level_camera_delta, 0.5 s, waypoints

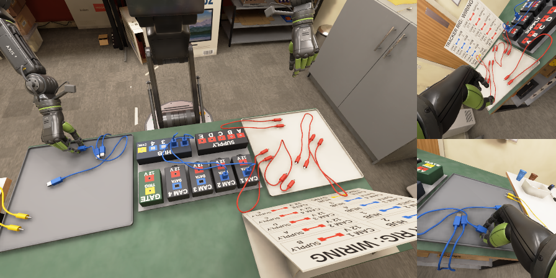R -427 604 361, 34 93 -11, -5 -10 -99, 4, tips 15 33 124, 16 59 125, 7 45 63, -10 43 56, -22 42 51. L 323 422 595, 18 98 1, -5 0 100, 12, tips 15 -27 124, 15 -66 125, 6 -43 74, -10 -41 66, -21 -39 59. Base. Camera 625, 4 82 56, 100 -5 0

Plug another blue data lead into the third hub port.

R499504501500500500496t501513496i502486495m500499500r500500500l500500500 L500500500500500500501t500500500i500500500m500500500r500500499l501501499 B500500500
